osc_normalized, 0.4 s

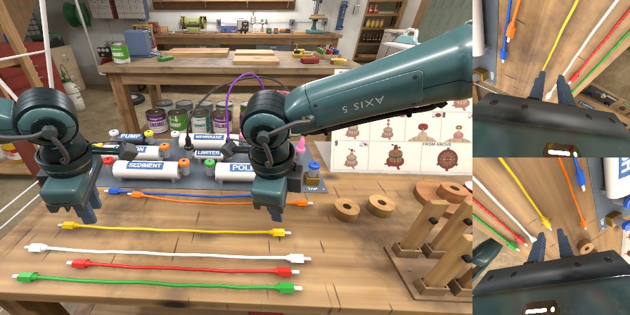R 428 -70 82, 16 -20 -97, 93 -29 21, 24. L 409 291 84, 12 15 -98, -97 -21 -15, 24. Base. Head 2 33. Camera 118 3 403, 84 3 -55, 3 -100 0

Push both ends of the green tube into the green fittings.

[-0.475, -0.002, -0.091, -0.368, 0.280, 0.296, 0.57, -0.382, 0.351, -0.089, 0.404, 0.201, -0.214, 0.57, 0.000, 0.000, 0.000, 0.000, 0.000]
